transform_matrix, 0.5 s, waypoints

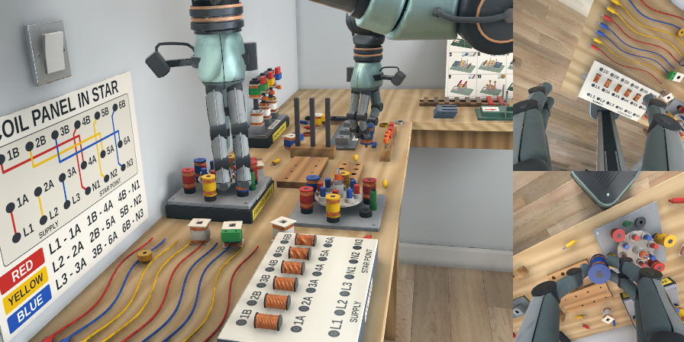R 266 -375 955, 1 1 -100, 70 71 1, 20, tips 0 -20 145, 12 18 147, -12 17 147. L 599 128 1081, 0 0 -100, 0 -100 0, 126, tips 0 75 145, 12 -74 147, -12 -74 147. Base. Camera 639 792 1288, -10 -94 -32, -99 13 -5
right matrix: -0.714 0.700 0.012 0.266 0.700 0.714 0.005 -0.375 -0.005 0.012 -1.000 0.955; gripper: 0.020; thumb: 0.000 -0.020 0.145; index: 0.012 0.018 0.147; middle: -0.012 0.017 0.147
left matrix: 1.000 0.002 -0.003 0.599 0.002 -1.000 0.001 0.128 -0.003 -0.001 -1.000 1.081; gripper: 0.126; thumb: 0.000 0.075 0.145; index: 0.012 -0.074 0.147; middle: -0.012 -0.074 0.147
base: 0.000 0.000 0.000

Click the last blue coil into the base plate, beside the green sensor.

right matrix: -0.855 0.519 0.010 0.292 0.519 0.854 0.012 -0.279 -0.002 0.016 -1.000 0.951; gripper: 0.006; thumb: 0.000 -0.007 0.140; index: 0.012 0.008 0.143; middle: -0.012 0.007 0.143
left matrix: 1.000 0.002 -0.002 0.599 0.002 -1.000 0.001 0.129 -0.002 -0.001 -1.000 1.081
